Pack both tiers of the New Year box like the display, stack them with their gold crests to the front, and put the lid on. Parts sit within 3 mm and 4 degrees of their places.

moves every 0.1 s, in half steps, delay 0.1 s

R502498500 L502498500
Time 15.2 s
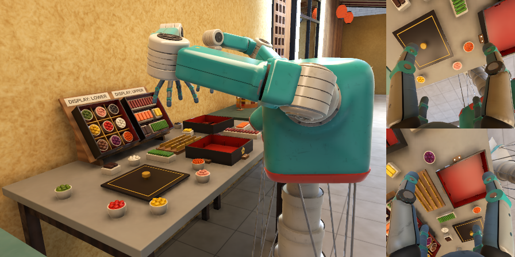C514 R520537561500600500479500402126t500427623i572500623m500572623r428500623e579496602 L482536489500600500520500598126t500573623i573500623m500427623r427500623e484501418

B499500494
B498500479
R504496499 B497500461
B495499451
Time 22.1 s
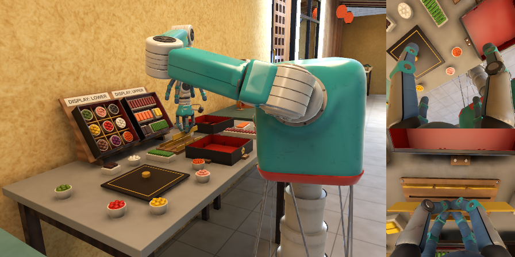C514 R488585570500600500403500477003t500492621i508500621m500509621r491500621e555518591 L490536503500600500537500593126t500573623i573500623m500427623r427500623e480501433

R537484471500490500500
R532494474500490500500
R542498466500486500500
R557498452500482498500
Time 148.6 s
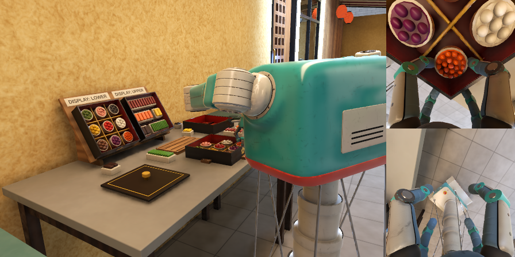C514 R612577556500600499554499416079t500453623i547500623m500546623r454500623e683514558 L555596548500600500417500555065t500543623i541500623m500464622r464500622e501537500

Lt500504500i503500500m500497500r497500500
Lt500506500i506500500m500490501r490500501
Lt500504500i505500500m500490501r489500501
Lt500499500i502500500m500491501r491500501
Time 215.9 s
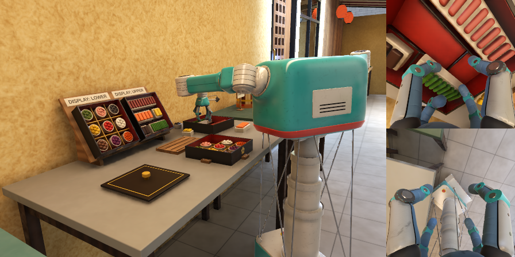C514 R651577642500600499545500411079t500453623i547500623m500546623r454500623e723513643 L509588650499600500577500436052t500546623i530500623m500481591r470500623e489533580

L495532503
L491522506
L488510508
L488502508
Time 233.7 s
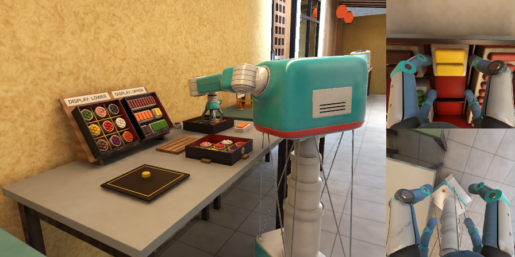C514 R651577642500600499545500411079t500453623i547500623m500546623r454500623e723513642 L524595662499600499599501512081t500548623i548500623m500453623r453500623e503535593

hold
L500498500t500495500i495500500m500505500r505500500
L500500500
Lt500495500i495500500m500505500r505500500
L500496498t500495499i492500499m500508499r508500499
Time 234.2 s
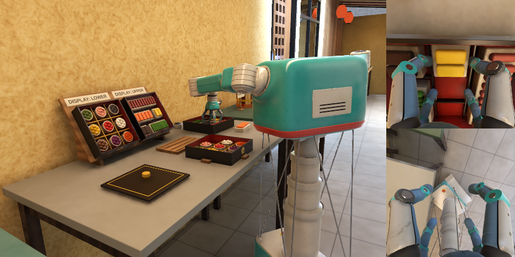C514 R651577642500600499545500411079t500453623i547500623m500546623r454500623e723513642 L523595662499600499599501512075t500544623i545500623m500456623r456500623e503536593

L500486498t500483496i474500494m500524494r524500494
L500474498t500473492i461500486m500536486r536500486
L499458496t500478495i468500491m500525492r525500492
L494448489t500485497i479500495m500502500r502500500
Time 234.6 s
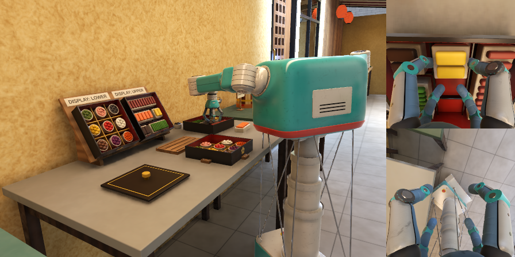C514 R651577642500600499545500411079t500453623i547500623m500546623r454500623e723513642 L523592662499600499599501512046t500542622i541500623m500482616r482500616e503534593

L483450474t500490499i486500498m500484508r484500508
L471458461t500493500i490500499m500480508r480500508
L461470449t500496500i493500500m500483505r483500505
L457482442t500497500i496500500m500488502r488500502
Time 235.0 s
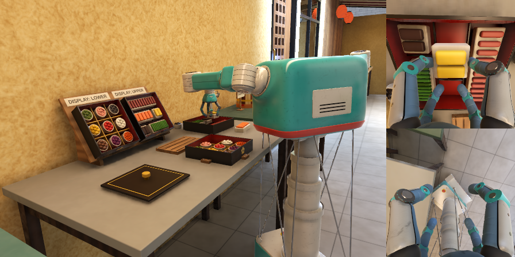C514 R651577642500600499545500411079t500453623i547500623m500546623r454500623e723513642 L518582656499600500599501512058t500543623i542500623m500472622r472500622e496529589

L455492440t500498500i497500500m500491501r491500501
L455494440i498500499m500493500r493500500
L455494442500502500500t500499499i499500499m500495500r495500500
L458494444t500498500i497500500m500498500r498500500
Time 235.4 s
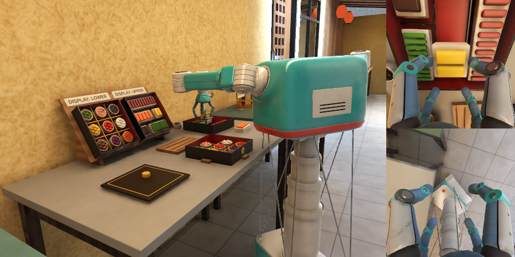C514 R651577642500600499545500411079t500453623i547500623m500546623r454500623e723513642 L508581643499600500599501512069t500544623i544500623m500461623r461500623e485528576

L470496457t500494499i492501499m500504499r504500499
L481496472t500490499i485501498m500511498r511500498
L490496488t500487498i482501497m500514497r514500497
L497496495t500490499i486501498m500508499r508500499
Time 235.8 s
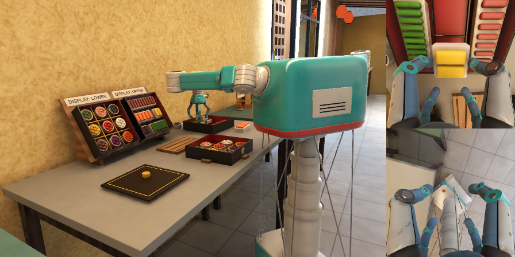C514 R651577642500600499545500411079t500453623i547500623m500546623r454500623e723513643 L502581635499600500599501511064t500543623i543500623m500466622r466500622e479527567

Lt500494499i491501499m500499501r499500501
Lt500496500i494501500m500492502r492500502
L500498500t500498500i497501500m500490502r490500502
L498508498502500500500t500499500i498501500m500491501r491500501
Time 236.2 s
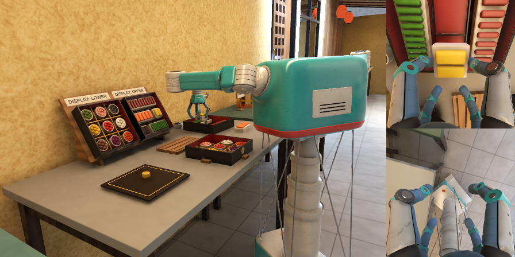C514 R651577642500600499545500411079t500453623i547500623m500546623r454500623e723513642 L502581635499600499599501511063t500543623i543500623m500467622r467500622e478527566

L499520496t500499500i499501500m500493501r493500501
L499532496t500499500i499501500m500495500
L500538498t500496499i494501499m500502499r502500499
L500538498t500491498i487501498m500509498r509500498
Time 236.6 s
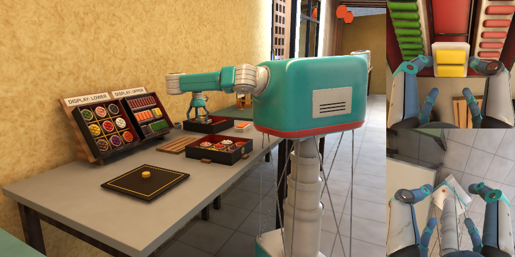C514 R651577642500600500545500411079t500453623i547500623m500546623r454500623e723513642 L502587635499600500599501511072t500544623i544500623m500459623r459500623e478529566

L500536498t500487497i480501496m500516496r516500496
L500528498t500488498i482501497m500512498r512500498
L500520500t500493499i488501498m500503500r503500500
L500508500t500495500i492501499m500494502r494500502
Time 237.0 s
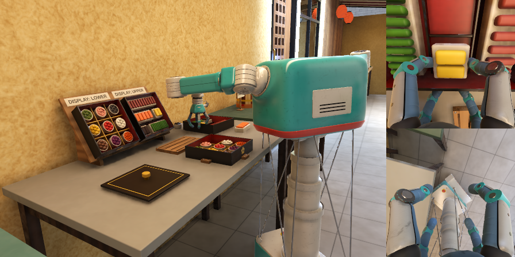C514 R651577642500600499545500411079t500453623i547500623m500546623r454500623e723513642 L501594635499600500599501511057t500542623i542500623m500472620r472500620e479533566

Lt500497500i495501499m500490502r490500502
Lt500498500i497501500m500490502r490500502
Lt500499500i498501500m500492501r492500501
L500498498i498501500m500496500r496500500
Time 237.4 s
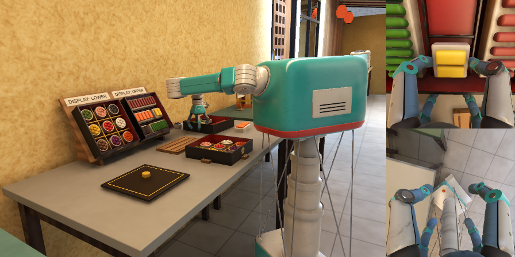C514 R651577642500600500545500411079t500453623i547500623m500546623r454500623e723513642 L501595635499600500599501511067t500543623i544500623m500463623r463500623e479534566

Lt500499500i499500500m500502500r502500500
Lt500501500i500500499m500504499r504500499
Lt500502500i502500500m500502500r502500500
Lt500503500i503500500m500499500r499500500
Lt500504500i504500500m500496500r496500500
Lt500504500i504500500m500491500r490500500
Lt500501500i501500500m500491500
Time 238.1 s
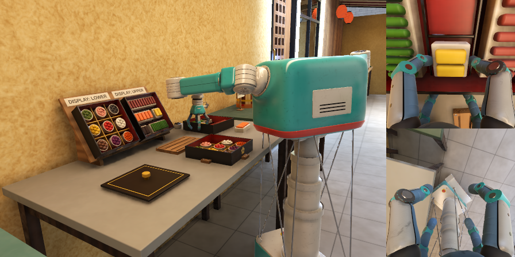C514 R651577642500600499545500411079t500453623i547500623m500546623r454500623e723513642 L501595635499600500599501511072t500547623i547500623m500462623r462500623e479534566

Lt500499500
Li499500500
L500494498
L500484498
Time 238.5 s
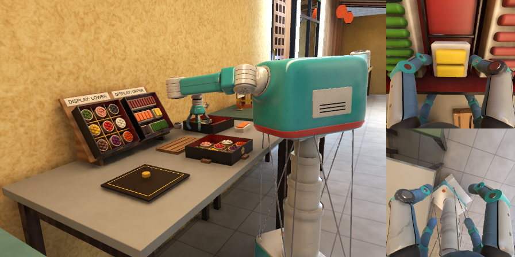C514 R651577642500600499545500411079t500453623i547500623m500546623r454500623e723513642 L501595635499600500599501511081t500548623i548500623m500454623r454500623e479534566

L500472498
L502460500
L502452500
L502452498
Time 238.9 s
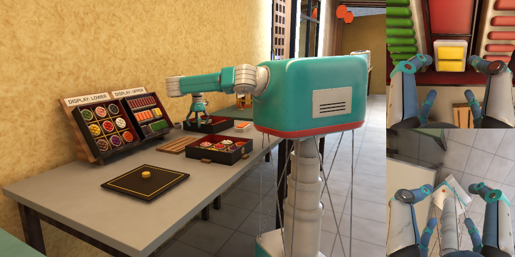C514 R651577642500600500545500411079t500453623i547500623m500546623r454500623e723513642 L501590635499600500599501511081t500548623i548500623m500453623r453500623e478531566

L506460499
L520468500500498500500
L536474503
L540484504500496500500
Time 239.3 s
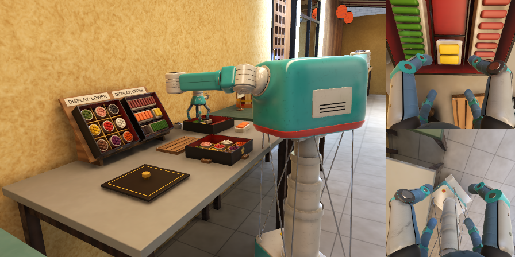C514 R651577642500600500545500411079t500453623i547500623m500546623r454500623e723513642 L504582635499600500599501512081t500548623i548500623m500453623r453500623e478527566

L540492502
L556496503500496498500
L580498506500494498500
L604498509498492500500
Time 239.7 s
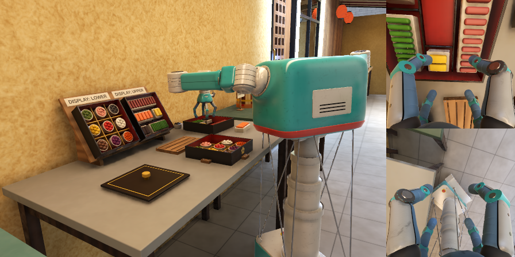C514 R651577642500600500545500411079t500453623i547500623m500546623r454500623e723513642 L514580636499600500599501515081t500548623i548500623m500453622r453500623e481527571

L618498512498490500500
L624498513500490500500
L624498511500490500500
L618498510500492500500
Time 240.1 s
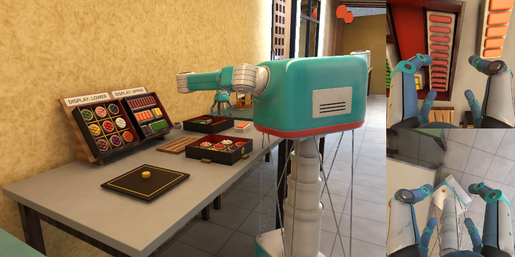C514 R651577642500600500545500411079t500453623i547500623m500546623r454500623e723513642 L539580638499600500598501522081t500548623i548500623m500453623r453500623e491530584

L606504510500492500500
L578524508500494498500
L550538504502496498500
L526538501
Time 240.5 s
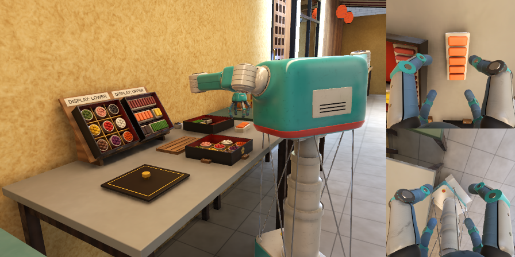C514 R651577642500600500545500411079t500453623i547500623m500546623r454500623e723513642 L561583641500600499596501527081t500548623i548500623m500453622r453500623e505532595

L510528500500500500500
L502514498
hold
hold
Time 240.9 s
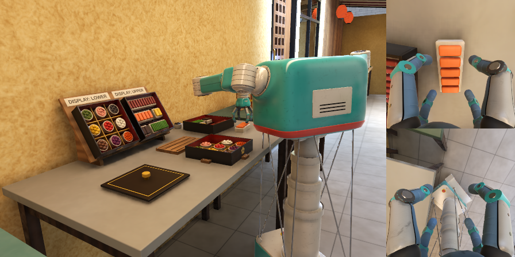C514 R651577642500600499545500411079t500453623i547500623m500546623r454500623e723513642 L565590641500600500596501528081t500548623i548500623m500453623r453500623e508536596

hold
L498504498t500506500i506500500m500493500r493500500
L499514496
L499524496
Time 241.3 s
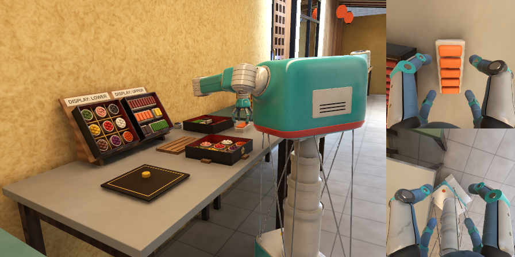C514 R651577642500600499545500411079t500453623i547500623m500546623r454500623e723513642 L565591641500600500596500528086t500550623i550500623m500450623r451500623e508536596

L498530498m500497500r497500500
L498526498
L500518498500498500500
L500508498
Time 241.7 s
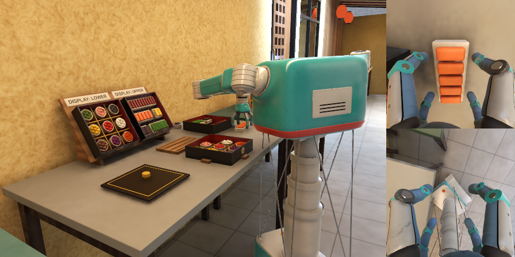C514 R651577642500600499545500411079t500453623i547500623m500546623r454500623e723513642 L564597640500600500596500528094t500553623i553500623m500446623r446500623e508539595

hold
hold
Lt500494500i495500500m500505500r505500500
Li489500500m500511500r511500500
Li494500500m500506500r506500500
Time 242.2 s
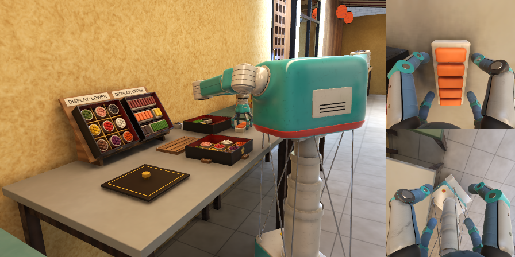C514 R651577642500600500545500411079t500453623i547500623m500546623r454500623e723513642 L564598640500600500596500529089t500551623i552500623m500448623r448500623e508540595

Li495500500m500506500r506500500
Lt500502500i499500500m500501500r501500500
Lt500494500i485500499m500515499r515500499
Lt500480497i467500492m500532492r532500492
Lt500467491i454500480m500546480r547500480
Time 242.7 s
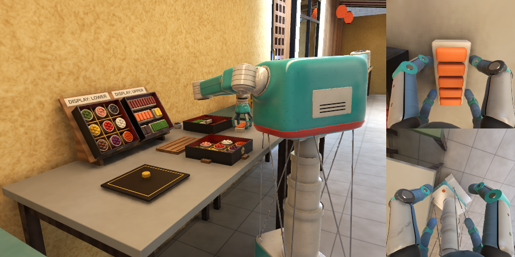C514 R651577642500600499545500411079t500453623i547500623m500546623r454500623e723513642 L564598640500600500596500529076t500546623i542500623m500457623r457500623e508540595

Lt500474494i464500486m500538486r540500485
L502488498t500483497i474500492m500528492r530500492
L502476500t500491499i484500497m500518497r519500496
L498458502t500496500i491500499m500511499r512500498
L494440501t500499500i495500499m500508499r509500499
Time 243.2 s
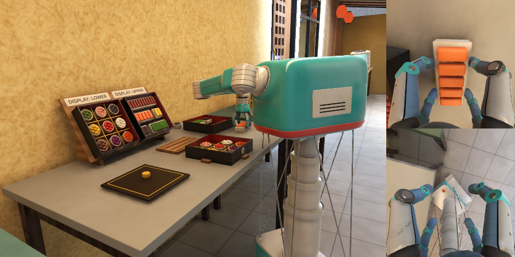C514 R651577642500600499545500411079t500453623i547500623m500546623r454500623e723513642 L564596640500600499596501529072t500545623i540500623m500459623r458500623e508539595

L484422507500502500500t500499500i496500499m499506499r507500499
L470416514500506500500t500497500i493500499m499509499r510500499
L459436518500506500500t500493500i488500498m499514498r515500498
L455464519500506500500t500491499i485500497m499517497r519500497
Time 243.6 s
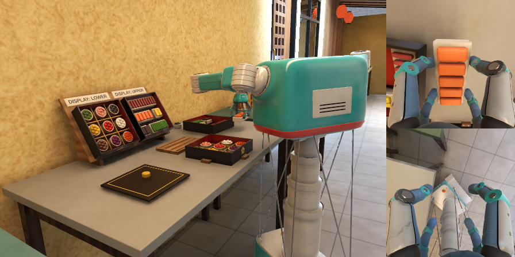C514 R651577642500600499545500411079t500453623i547500623m500546623r454500623e723513642 L561581642500600500596501527075t500546623i541500623m500458623r457500623e506530596

L457484520t500491499m499517497
L461494519500504500500t500492499i486500497m499516497r517500497
L448496524500508500500t500494499i488500497m499514497r515500497
L426498534502510500500t500495499i490500498m499512498r513500498
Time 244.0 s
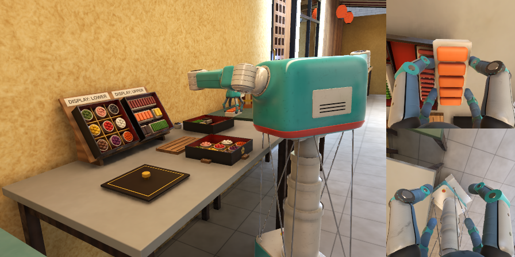C514 R651577642500600499545500411079t500453623i547500623m500546623r454500623e723513642 L551576647500600499597500523074t500545623i540500623m500458623r457500623e502528594

L410498543502512500500i491500498m499511498r512500498
L403498545500512500500t500496500i492500499m499511498
L417500538500510500500i491500499m499511498
L435506527500508500500t500495500m498511498
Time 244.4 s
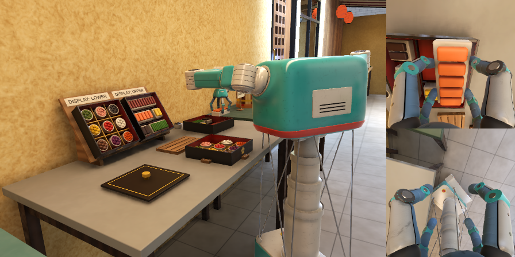C514 R651577642500600500545500411079t500453623i547500623m500546623r454500623e723513642 L532577656500600500599500515074t500546623i540500623m500458623r457500623e500527592

L462514517502506500500t500494500i489500499m498513498r514500498
L486518507t500493499i488500498m498514498r515500497
L498512500m498514498
L500500498500500502500i489500498m498513498
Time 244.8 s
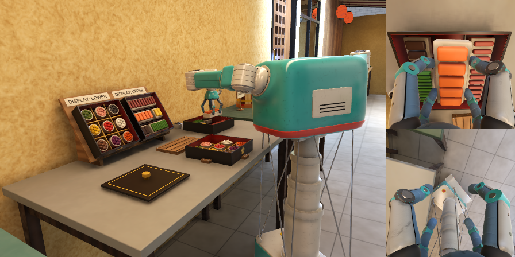C514 R651577642500600499545500411079t500453623i547500623m500546623r454500623e723513642 L523580661500600500599500510074t500546623i540500623m500458623r457500623e500528592

Lt500495500i490500498m498513498r514500498
Lm498512498r513500498
L500498498t500496500i491500499m498511499r512500499
L500508500500498500500m498511498r512500498
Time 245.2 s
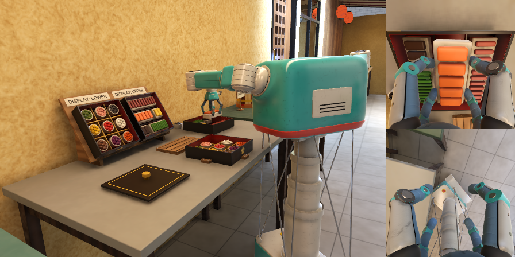C514 R651577642500600499545500411079t500453623i547500623m500546623r454500623e723513642 L523581661499600500599501510074t500546623i540500623m500458623r457500623e500528592

L500518500502496500500t500494499i490500498m498512498r514500498
L500528498i489500498m498513498r515500498
L498536498500498500500m497514498
L500538498m497513498r514500498
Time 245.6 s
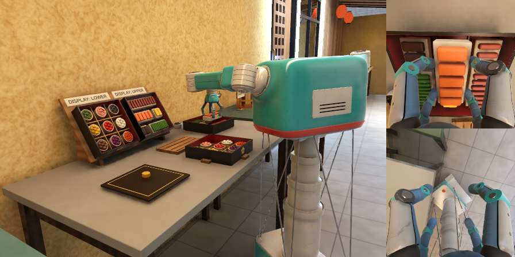C514 R651577642500600499545500411079t500453623i547500623m500546623r454500623e723513642 L523585661499600500599501512074t500546623i540500623m500458623r457500623e500530592

L500534498i490500498m497512498
L500526498t500495500i491500498m497512498r513500498
L500516498m497511498
L500508498m497511498r512500498
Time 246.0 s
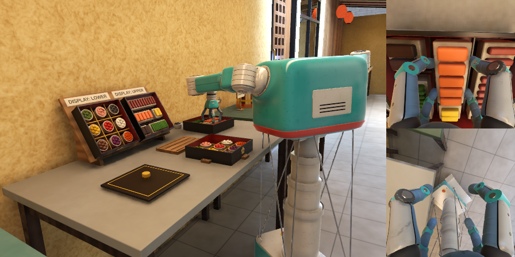C514 R651577642500600499545500411079t500453623i547500623m500546623r454500623e723513642 L522593661499600500599501513074t500546623i540500623m500458623r457500623e501534592

L500500498m497512498r513500498
Lt500494500i490500499m497513498r514500498
Lm497513498
Lt500495500i492500499m498510499r511500499
Lt500499500i497500500m499503500r504500500
Lt500501500i501500500m500499500r499500500
Lt500502500i502500500m500498500r498500500
L500498498t500503500i503500500m500497500r497500500
Lm500498500
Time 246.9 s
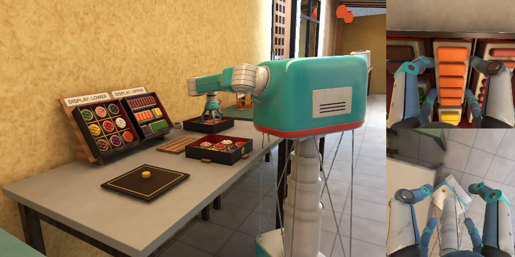C514 R651577642500600499545500411079t500453623i547500623m500546623r454500623e723513642 L522595661499600500599501513078t500547623i542500623m500456623r455500623e501535592

L500496498
L500484498
L500470498t500499500
L502458498
L502450500i503500500m500498500r499500500
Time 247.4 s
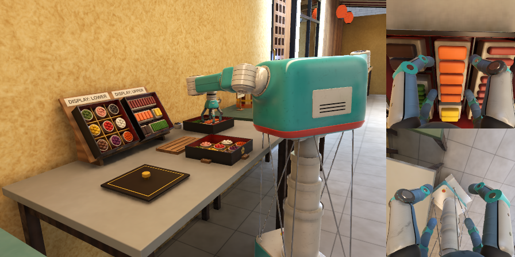C514 R651577642500600499545500411079t500453623i547500623m500546623r454500623e723513642 L522592661499600500599501513081t500549623i544500623m500455623r453500623e501534592

L500450500t500499500
L499452496i503500500
L500446488
L502444480
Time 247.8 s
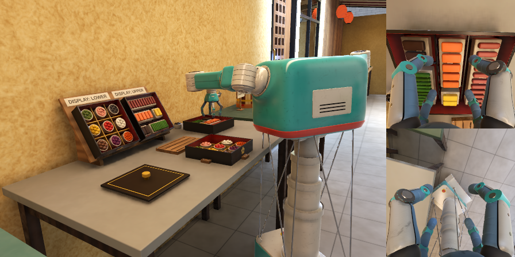C514 R651577642500600499545500411079t500453623i547500623m500546623r454500623e723513642 L522582661499600500599501513081t500548623i546500623m500453623r453500623e500528592

L501460474
L503482468
L501496453
L502498443
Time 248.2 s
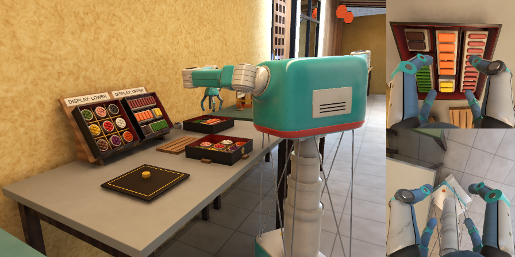C514 R651577642500600499545500411079t500453623i547500623m500546623r454500623e723513642 L523574656499600500599501513081t500548623i547500623m500453623r453500623e495525588

L501502453
L501506474
L502504490
hold
